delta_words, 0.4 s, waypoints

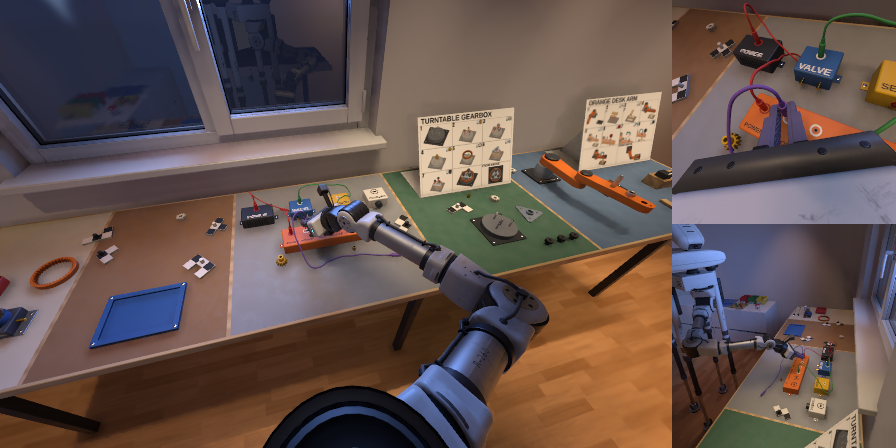R -92 565 594, -61 59 53, 65 0 76, 10. Base. Head 10 44. Camera 1410, 0 69 72, 100 0 0

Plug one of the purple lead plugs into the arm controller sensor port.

R down 13 away 1 close 10 E501500
